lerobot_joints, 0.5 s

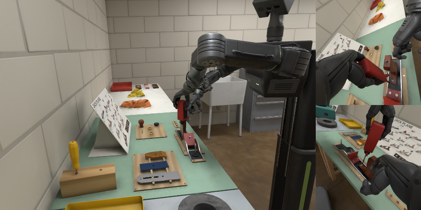R joints 33 71 -60 129 63 -40 29, 380 -160 971, -19 29 -94, 84 54 0, 18, tips 14 18 90, 14 61 92, 6 37 62, -8 34 55, -18 33 50. L joints 102 18 -116 112 52 -47 79, 458 -65 1042, -2 -4 -100, -79 61 -1, 35, tips 5 -15 104, 18 -61 105, 4 -64 105, -11 -62 103, -24 -58 92. Torso joints 828. Base. Camera 483 1016 1357, 10 -96 -27, -100 -9 -3
{"right_j1.pos": 33.0, "right_j2.pos": 70.8, "right_j3.pos": -59.9, "right_j4.pos": 128.8, "right_j5.pos": 62.9, "right_j6.pos": -40.2, "right_j7.pos": 28.8, "right_grip.pos": 22, "right_thumb_x.pos": 13.9, "right_thumb_y.pos": 18.3, "right_thumb_z.pos": 90.5, "right_index_x.pos": 13.8, "right_index_y.pos": 60.8, "right_index_z.pos": 91.8, "right_middle_x.pos": 5.7, "right_middle_y.pos": 36.7, "right_middle_z.pos": 62.1, "right_ring_x.pos": -8.1, "right_ring_y.pos": 34.3, "right_ring_z.pos": 55.0, "right_little_x.pos": -18.2, "right_little_y.pos": 32.8, "right_little_z.pos": 50.0, "left_j1.pos": 102.4, "left_j2.pos": 17.5, "left_j3.pos": -116.3, "left_j4.pos": 112.3, "left_j5.pos": 52.1, "left_j6.pos": -46.7, "left_j7.pos": 78.7, "left_grip.pos": 44, "left_thumb_x.pos": 5.3, "left_thumb_y.pos": -14.7, "left_thumb_z.pos": 103.5, "left_index_x.pos": 18.2, "left_index_y.pos": -61.5, "left_index_z.pos": 105.2, "left_middle_x.pos": 3.8, "left_middle_y.pos": -63.6, "left_middle_z.pos": 105.5, "left_ring_x.pos": -10.6, "left_ring_y.pos": -62.0, "left_ring_z.pos": 102.9, "left_little_x.pos": -23.5, "left_little_y.pos": -58.1, "left_little_z.pos": 91.5, "t1.pos": 828.2, "forward.pos": 0.0, "left.pos": 0.0, "turn_left.pos": 0.0}

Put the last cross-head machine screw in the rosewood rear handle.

{"right_j1.pos": 32.9, "right_j2.pos": 70.8, "right_j3.pos": -59.9, "right_j4.pos": 128.8, "right_j5.pos": 62.9, "right_j6.pos": -40.1, "right_j7.pos": 28.7, "right_grip.pos": 23, "right_thumb_x.pos": 13.8, "right_thumb_y.pos": 18.0, "right_thumb_z.pos": 91.2, "right_index_x.pos": 13.4, "right_index_y.pos": 60.3, "right_index_z.pos": 91.4, "right_middle_x.pos": 5.7, "right_middle_y.pos": 36.7, "right_middle_z.pos": 62.2, "right_ring_x.pos": -8.1, "right_ring_y.pos": 34.3, "right_ring_z.pos": 55.1, "right_little_x.pos": -18.1, "right_little_y.pos": 32.8, "right_little_z.pos": 50.0, "left_j1.pos": 104.3, "left_j2.pos": 16.7, "left_j3.pos": -116.0, "left_j4.pos": 111.7, "left_j5.pos": 54.9, "left_j6.pos": -46.3, "left_j7.pos": 77.8, "left_grip.pos": 25, "left_thumb_x.pos": 13.7, "left_thumb_y.pos": -57.7, "left_thumb_z.pos": 84.6, "left_index_x.pos": 17.0, "left_index_y.pos": -37.7, "left_index_z.pos": 97.1, "left_middle_x.pos": 3.4, "left_middle_y.pos": -49.5, "left_middle_z.pos": 101.4, "left_ring_x.pos": -9.6, "left_ring_y.pos": -54.7, "left_ring_z.pos": 101.5, "left_little_x.pos": -23.5, "left_little_y.pos": -58.0, "left_little_z.pos": 91.5, "t1.pos": 828.6, "forward.pos": -0.1, "left.pos": -0.1, "turn_left.pos": 0.0}
